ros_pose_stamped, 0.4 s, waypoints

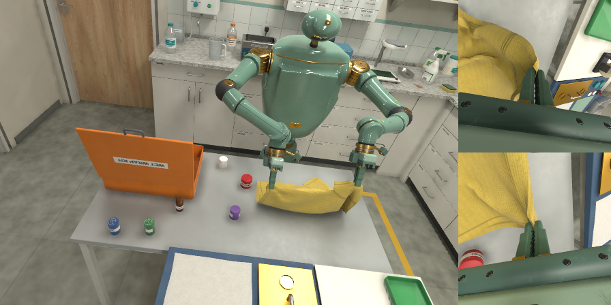R 601 -153 154, 48 0 -88, 88 -2 48, 3. L 611 163 229, 47 -2 -88, 88 0 47, 4. Base. Camera 1428 -366 941, -79 3 -62, -5 99 11
right_pose: {position: {x: 0.6010, y: -0.1534, z: 0.1542}, orientation: {x: 0.692, y: 0.679, z: 0.175, w: 0.173}}
right_gripper: {position: 0.0033}
left_pose: {position: {x: 0.6107, y: 0.1629, z: 0.2289}, orientation: {x: 0.688, y: 0.685, z: 0.162, w: 0.178}}
left_gripper: {position: 0.0039}
base: {forward: 0.0000, left: 0.0000, turn_left: 0.000}

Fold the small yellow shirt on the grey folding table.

right_pose: {position: {x: 0.6021, y: -0.1535, z: 0.1535}, orientation: {x: 0.692, y: 0.679, z: 0.175, w: 0.173}}
right_gripper: {position: 0.0000}
left_pose: {position: {x: 0.6118, y: 0.1629, z: 0.2282}, orientation: {x: 0.688, y: 0.685, z: 0.162, w: 0.178}}
left_gripper: {position: 0.0034}
base: {forward: 0.0308, left: 0.0000, turn_left: 0.000}
